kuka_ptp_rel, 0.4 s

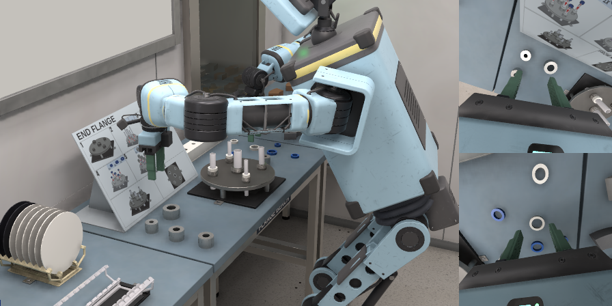R joints 122 74 -116 122 -101 70 -121, 390 -364 51, 0 1 -100, -17 -99 -1, 54. L joints 127 48 -103 101 -85 84 -128, 517 258 165, 0 0 -100, -1 -100 0, 53. Torso joints 400. Base. Camera -121 1867 908, 24 -90 -37, -97 -26 -1

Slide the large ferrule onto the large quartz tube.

R: PTP_REL {A1 -0.44, A2 0.35, A3 -0.18, A4 -0.42, A5 -0.31, A6 -0.50, A7 -0.64}
